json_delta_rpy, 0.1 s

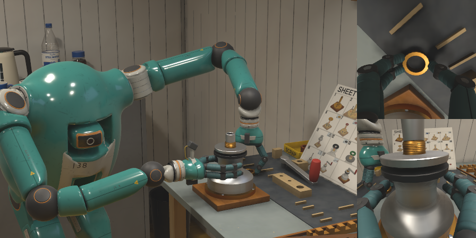R 540 212 102, 38 93 -1, 93 -38 1, 95, tips 0 -57 146, 12 56 146, -12 55 146. L 471 380 21, -1 1 -100, 86 51 0, 39, tips 0 28 145, 12 -28 146, -12 -28 147. Base. Camera 1582 -924 659, -72 65 -26, 67 74 -2

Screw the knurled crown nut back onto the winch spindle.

{"right": {"position": {"x": -2.6, "y": -6.4, "z": -0.1}, "grip": 0.76}, "left": {"position": {"x": 0.0, "y": 0.0, "z": 7.7}, "rotation": {"roll": 0.0, "pitch": 0.0, "yaw": 0.5}, "grip": 0.19}}
